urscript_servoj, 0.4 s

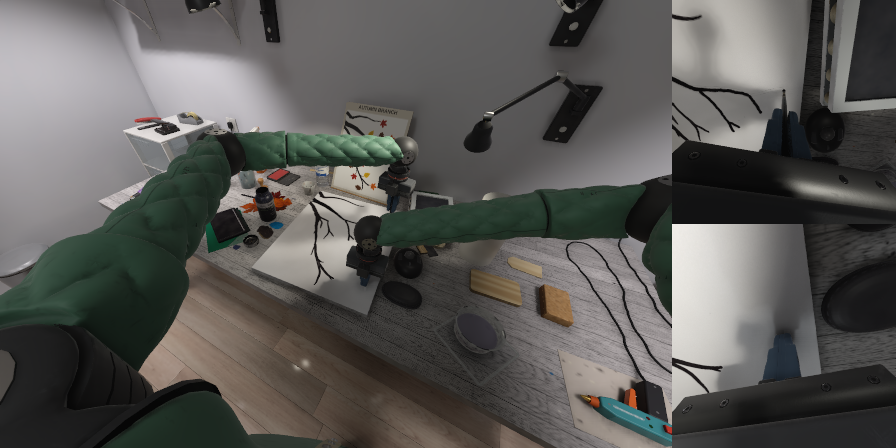R joints 90 17 -111 114 81 -70 102, 576 103 789, 0 0 -100, -6 -100 0, 0. L joints 87 32 -93 92 87 -85 46, 837 84 895, -1 0 -100, -26 -97 0, 7. Torso joints 637. Base. Head 21 41. Camera 144 32 1404, 70 27 -66, 35 -93 0
servoj([1.5774, 0.2974, -1.9449, 1.9890, 1.4074, -1.2264, 1.7805]) # right
rq_move(255) # right
servoj([1.5132, 0.5542, -1.6273, 1.6043, 1.5126, -1.4890, 0.7964]) # left
rq_move(239) # left
set_torso([0.637])
set_base([0.000, 0.000, 0.0000])
set_head([0.3626, 0.7100])

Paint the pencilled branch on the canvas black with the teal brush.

servoj([1.5744, 0.2957, -1.9482, 1.9860, 1.4043, -1.2252, 1.7804]) # right
rq_move(254) # right
servoj([1.5103, 0.5599, -1.6263, 1.6026, 1.5040, -1.4853, 0.8417]) # left
rq_move(255) # left
set_base([0.000, 0.000, 0.0002])
